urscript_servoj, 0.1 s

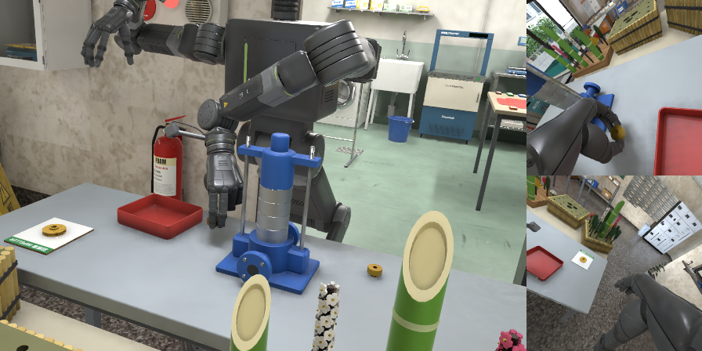R joints 116 96 -72 140 -86 91 -136, 292 -340 322, 0 0 -100, 100 0 0, 96, tips 15 -12 123, 21 106 124, 4 106 125, -13 107 122, -28 104 102. L joints 100 14 -123 111 63 -88 147, 425 91 47, -1 0 -100, -72 -70 1, 18, tips 15 -30 124, 23 -64 125, 6 -61 125, -10 -43 56, -22 -42 51. Torso joints 277. Base. Camera 1181 615 455, -83 -46 -31, -50 86 7
servoj([2.0221, 1.6802, -1.2612, 2.4508, -1.5054, 1.5902, -2.3671]) # right
rq_move(0) # right
set_thumb([0.015, -0.012, 0.123]) # right
set_index([0.021, 0.106, 0.124]) # right
set_middle([0.004, 0.106, 0.125]) # right
set_ring([-0.013, 0.107, 0.122]) # right
set_little([-0.028, 0.104, 0.102]) # right
servoj([1.7505, 0.2497, -2.1524, 1.9311, 1.0970, -1.5344, 2.5573]) # left
rq_move(208) # left
set_thumb([0.015, -0.030, 0.124]) # left
set_index([0.023, -0.064, 0.125]) # left
set_middle([0.006, -0.061, 0.125]) # left
set_ring([-0.010, -0.043, 0.056]) # left
set_little([-0.022, -0.042, 0.051]) # left
set_torso([0.277])
set_base([0.000, 0.000, 0.0000])

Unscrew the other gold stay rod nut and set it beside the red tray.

servoj([2.0231, 1.6803, -1.2600, 2.4496, -1.5037, 1.5915, -2.3680]) # right
servoj([1.6703, 0.2497, -2.1519, 1.8951, 1.0247, -1.5445, 2.5656]) # left
rq_move(247) # left
set_thumb([0.017, -0.049, 0.118]) # left
set_index([0.022, -0.052, 0.121]) # left
set_middle([0.006, -0.054, 0.121]) # left
set_little([-0.021, -0.042, 0.051]) # left
set_base([0.000, 0.000, -0.0001])
